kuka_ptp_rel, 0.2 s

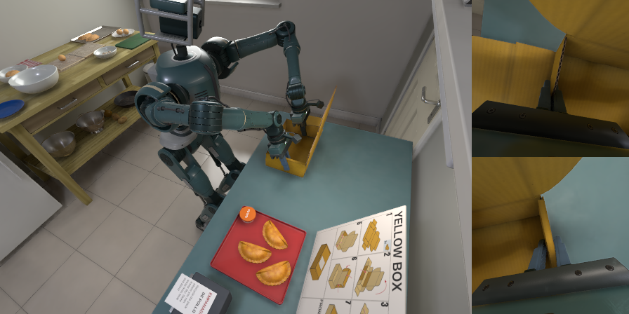R joints 113 18 -127 104 -101 58 89, 505 -84 38, 40 -8 -91, -1 -100 8, 18. L joints 108 33 -124 104 -98 58 72, 508 152 21, 30 0 -95, -1 -100 -1, 2. Torso joints 371. Base. Camera 649 -700 755, -36 58 -73, 89 46 -7

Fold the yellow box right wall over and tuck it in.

R: PTP_REL {A1 0.23, A2 0.24, A3 -0.04, A4 0.27, A5 0.04, A6 0.08, A7 -0.46}
R: GRIP(12.2)
L: PTP_REL {A1 0.02, A2 0.02, A3 0.00, A4 0.05, A5 -0.02, A6 0.00, A7 0.03}
L: GRIP(0.5)
